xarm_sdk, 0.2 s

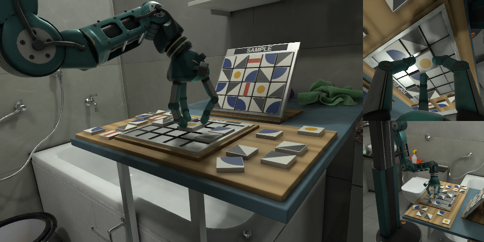R 441 -34 68, 2 0 -100, -62 79 -1, 43, tips 0 -28 153, 26 15 152, -27 15 153. Base. Camera 43 -473 211, 62 75 -24, 75 -65 -8
arm.set_servo_cartesian([440.9, -34.0, 68.3, -179.4, 1.0, -141.8])
arm.set_gripper_position(247)
arm.move_thumb(0.0, -28.3, 152.6)
arm.move_index(26.4, 15.2, 151.9)
arm.move_middle(-26.6, 15.3, 153.0)
base.move(0.0, 0.0, 0.0)

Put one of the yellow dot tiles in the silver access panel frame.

arm.set_servo_cartesian([441.7, -32.2, 59.2, -179.3, 1.0, -142.4])
arm.set_gripper_position(162)
arm.move_thumb(0.0, -23.3, 151.3)
arm.move_index(21.5, 12.0, 150.4)
arm.move_middle(-18.3, 10.8, 150.4)
